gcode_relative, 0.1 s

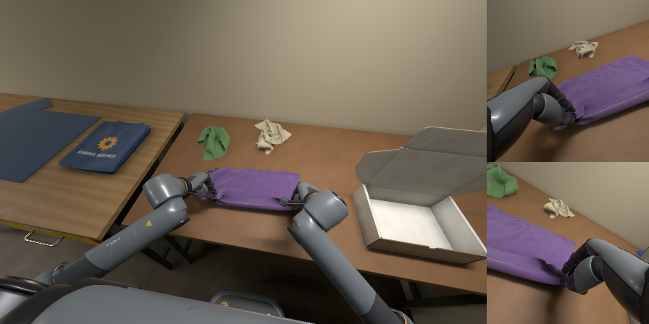R 447 -120 68, 3 14 -99, 98 -17 1, 0, tips 16 34 124, 24 51 124, 6 50 126, -13 47 121. L 439 173 71, 2 -35 -94, -100 -9 1, 0, tips 15 -37 125, 24 -51 125, 6 -51 126, -13 -48 121. Base. Head 9 49. Camera 127 12 625, 65 10 -75, 15 -99 0

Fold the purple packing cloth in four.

T1 G91 G1 X3.2 Y0.5 Z4.9
T2 G91 G1 X3.4 Y-0.3 Z5.8 A0.5 B0.1 C0.5 S0.0
